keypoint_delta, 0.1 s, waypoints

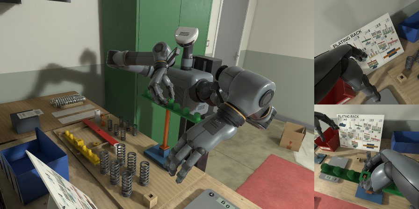R 62 289 771, 53 79 -33, -74 23 -64, 22, tips 17 27 123, 25 64 125, 6 67 124, -14 43 56. L 98 313 425, -16 97 21, 80 0 60, 96, tips 17 13 122, 29 -106 123, 6 -107 125, -18 -107 121. Camera 1486, 2 38 93, 100 -6 0

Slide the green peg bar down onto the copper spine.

R498554499489503492511497511t504529489i499482494m500486494r500500500 L500500502500501497501500496
